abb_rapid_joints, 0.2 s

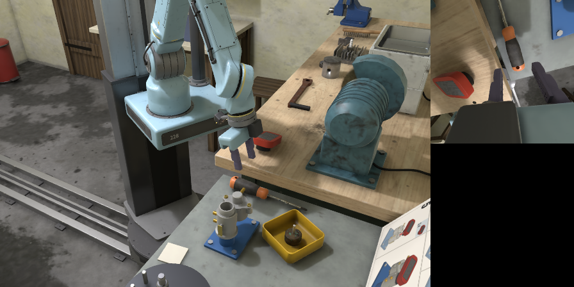R joints 8 28 6 118 3 25 -38, 538 -4 96, 22 10 -97, 36 -93 -1, 46. Torso joints 526. Base. Camera 1163 -471 652, -72 42 -56, 52 85 -2
MoveAbsJ [7.7,27.8,6.0,118.2,3.2,25.1,-38.3], vmax, fine, tool0;
g_MoveTo 46.2;
Set_torso [525.6];
Set_base [0.0,0.0,0.0];

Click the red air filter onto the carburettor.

MoveAbsJ [-4.8,25.1,-3.9,119.1,4.5,26.4,-20.2], vmax, fine, tool0;
g_MoveTo 72.0;
